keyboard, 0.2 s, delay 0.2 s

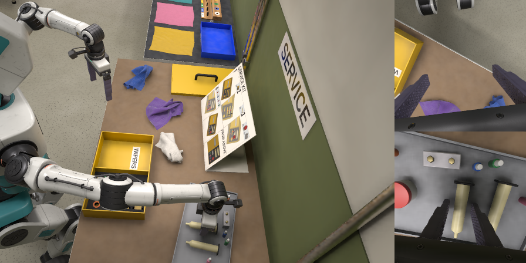R 171 1110 461, 0 100 -1, -12 -1 -99, 43. L -286 947 977, 0 100 0, -62 0 79, 128. Base. Camera 1131, 10 77 63, 99 -13 0

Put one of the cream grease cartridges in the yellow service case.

R> x5
